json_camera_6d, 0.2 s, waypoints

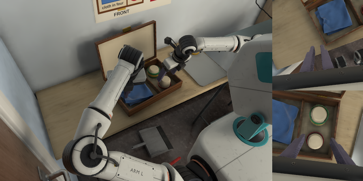R 153 -78 1053, -20 41 89, 82 -43 38, 82. L -57 19 838, -16 45 88, 96 -13 24, 19. Base. Camera 1652, 2 -64 -77
{"right": {"position": [0.153, -0.078, 1.053], "rotation": [-0.537, -0.806, 0.249, 0.820, -0.430, 0.378], "gripper": 0.082}, "left": {"position": [-0.057, 0.019, 0.838], "rotation": [-0.217, -0.885, 0.412, 0.963, -0.125, 0.238], "gripper": 0.019}, "base": [0.000, 0.000, 0.000]}

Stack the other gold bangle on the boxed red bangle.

{"right": {"position": [0.180, -0.117, 1.061], "rotation": [-0.536, -0.806, 0.251, 0.821, -0.429, 0.378], "gripper": 0.082}, "left": {"position": [-0.056, 0.019, 0.838], "rotation": [-0.217, -0.885, 0.412, 0.963, -0.125, 0.238], "gripper": 0.019}, "base": [0.000, 0.000, 0.000]}
